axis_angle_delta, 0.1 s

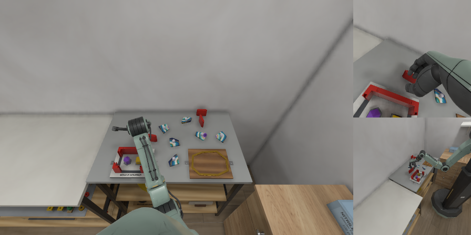R 193 615 116, -17 14 -98, 63 78 0, 26, tips 20 33 148, 31 79 150, 8 79 150, -13 48 79. Base. Head 56 45. Camera 76 68 778, 40 59 -71, 83 -56 0

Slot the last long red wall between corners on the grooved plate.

position: 3.5 1.6 -0.4; rotation: -0.61 -0.71 -0.35 8.4; thumb: 0.0 0.0 0.0; index: 0.0 0.0 0.0; middle: 0.0 0.0 0.0; ring: 0.0 0.0 0.0
